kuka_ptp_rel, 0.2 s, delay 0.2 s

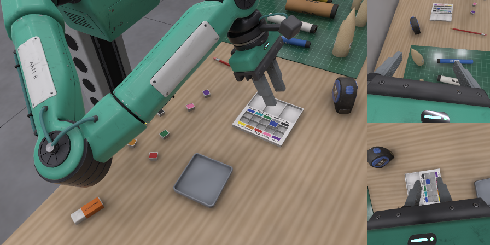R joints 67 35 -56 114 -124 102 65, 605 -143 120, 43 5 -90, -1 -100 -6, 33. L joints 52 53 -27 103 104 -85 126, 590 263 200, 18 -73 -66, -97 -2 -23, 110. Torso joints 567. Camera 748 -602 561, -43 51 -74, 83 55 -10

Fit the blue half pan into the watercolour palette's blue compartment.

R: PTP_REL {A1 -0.90, A2 -0.90, A3 -1.48, A4 -1.92, A5 -0.66, A6 -0.22, A7 -0.19}
